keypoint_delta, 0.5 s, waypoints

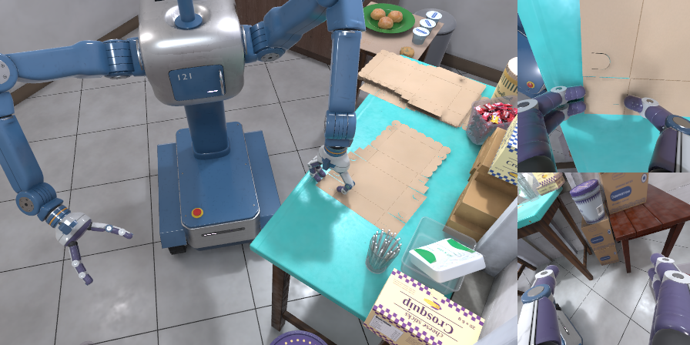R -416 941 470, 74 48 -47, -62 24 -75, 126, tips 0 -75 146, 12 74 147, -12 74 147. L 187 915 680, 1 100 -2, 74 -2 -68, 49, tips 0 35 133, 12 -31 134, -12 -31 134. Camera 1618, -1 78 62, 100 2 0

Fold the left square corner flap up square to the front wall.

R500501499500498502502497500 L486507528486501508516500495t500494499i500501501m500501501
